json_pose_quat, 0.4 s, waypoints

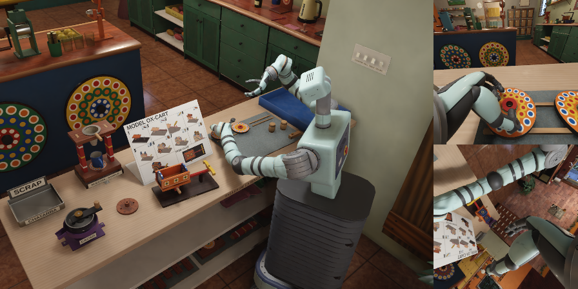R 450 -51 1221, 88 31 -36, -41 88 -25, 72, tips 12 -3 104, 18 81 105, 4 81 106. L 635 -159 840, -4 -66 -75, -100 7 0, 25, tips 13 -13 91, 13 -65 91, 5 -37 62. Base. Camera -151 1446 2088, 36 -72 -60, -88 -47 4
{"right": {"position": [0.450, -0.051, 1.221], "rotation": [0.566, -0.248, 0.786, 0.016], "gripper": 0.072, "thumb": [0.012, -0.003, 0.104], "index": [0.018, 0.081, 0.105], "middle": [0.004, 0.081, 0.106]}, "left": {"position": [0.635, -0.159, 0.840], "rotation": [0.259, 0.637, -0.683, 0.244], "gripper": 0.025, "thumb": [0.013, -0.013, 0.091], "index": [0.013, -0.065, 0.091], "middle": [0.005, -0.037, 0.062]}, "base": [0.000, 0.000, 0.000]}

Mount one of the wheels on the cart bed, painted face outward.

{"right": {"position": [0.451, -0.051, 1.222]}, "left": {"position": [0.634, -0.167, 0.824], "rotation": [0.258, 0.639, -0.682, 0.244], "middle": [0.005, -0.037, 0.063]}, "base": [0.000, 0.000, 0.001]}
